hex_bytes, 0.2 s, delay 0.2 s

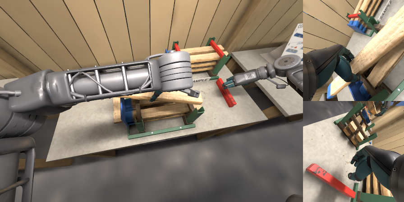R 476 493 389, -4 94 34, -99 0 -12, 31, tips 15 24 124, 24 70 125, 6 70 125, -10 40 66. L 5 360 248, -35 93 -8, -9 -12 -99, 50, tips 15 -13 124, 23 -78 126, 7 -78 125, -10 -43 56. Base. Head -10 60. Camera 606, 0 87 50, 100 0 0

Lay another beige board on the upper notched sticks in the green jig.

82B786891800800800AD08008008008008008008008008008008008009A083E8D379082D72AA2D800800800800800800800800800800800800800800800800800
